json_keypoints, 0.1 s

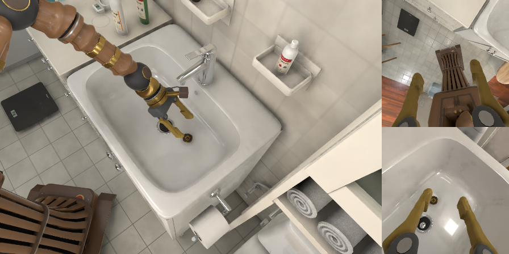R 357 -595 156, -17 -59 -79, -96 28 -1, 56. L 430 -11 418, 0 1 -100, 0 -100 -1, 100. Camera -17 -640 864, 46 2 -89, 12 -99 3
{"right": {"points": [377.2, -524.5, 251.0, 393.4, -606.3, 156.6, 320.2, -584.6, 156.1]}, "left": {"points": [430.3, -11.6, 538.1, 430.2, -71.0, 417.8, 430.1, 49.0, 418.4]}}

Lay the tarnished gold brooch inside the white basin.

{"right": {"points": [369.3, -518.9, 287.0, 384.6, -600.8, 192.6, 311.4, -578.9, 192.6]}, "left": {"points": [430.0, -11.5, 538.0, 430.2, -71.0, 417.8, 430.1, 49.0, 418.3]}}
